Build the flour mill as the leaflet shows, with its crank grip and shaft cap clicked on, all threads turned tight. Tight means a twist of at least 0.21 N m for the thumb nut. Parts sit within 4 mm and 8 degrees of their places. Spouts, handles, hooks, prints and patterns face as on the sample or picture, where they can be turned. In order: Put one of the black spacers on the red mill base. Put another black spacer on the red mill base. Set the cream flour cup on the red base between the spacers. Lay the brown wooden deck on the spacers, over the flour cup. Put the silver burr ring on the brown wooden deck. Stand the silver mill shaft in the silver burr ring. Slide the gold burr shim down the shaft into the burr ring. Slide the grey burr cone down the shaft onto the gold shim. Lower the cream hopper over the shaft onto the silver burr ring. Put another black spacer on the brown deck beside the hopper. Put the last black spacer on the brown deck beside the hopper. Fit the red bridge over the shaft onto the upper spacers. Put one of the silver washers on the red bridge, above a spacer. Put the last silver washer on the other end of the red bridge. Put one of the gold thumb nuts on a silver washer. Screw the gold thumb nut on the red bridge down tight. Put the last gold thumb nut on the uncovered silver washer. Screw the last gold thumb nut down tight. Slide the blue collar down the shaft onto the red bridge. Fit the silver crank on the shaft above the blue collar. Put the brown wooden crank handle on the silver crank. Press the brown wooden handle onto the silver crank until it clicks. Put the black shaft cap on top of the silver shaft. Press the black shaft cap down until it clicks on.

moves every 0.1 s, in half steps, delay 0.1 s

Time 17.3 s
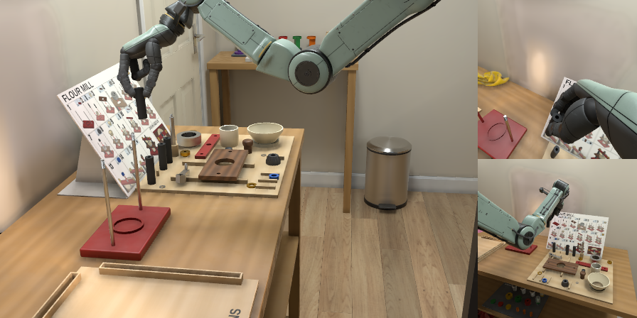C521 R439578568496593463400500510012t521541649i530573650m507571650r487552568e541568563

R492472400
R492476398
R490478398
R490480398
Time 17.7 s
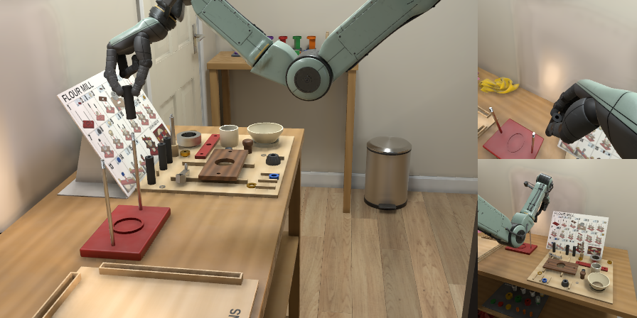C521 R437572546497593463400500510012t521541649i530573650m507571650r487552568e538569552

R492478398498498500500
R492478398t500518494
R492478398
R492478398
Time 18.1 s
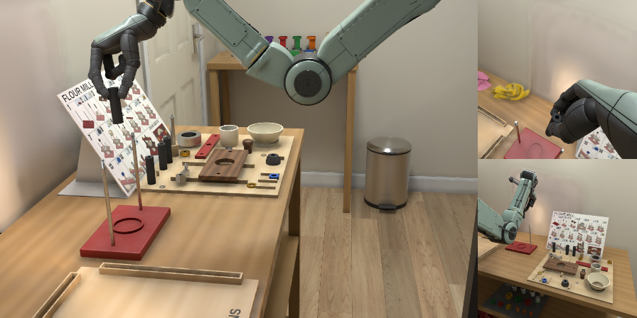C521 R434567523497593462400500509012t521541649i530573650m507571650r487552568e535568541

R492484402
R492496408
R493514426
R495534452t499512496i500493498m500493497r500500499
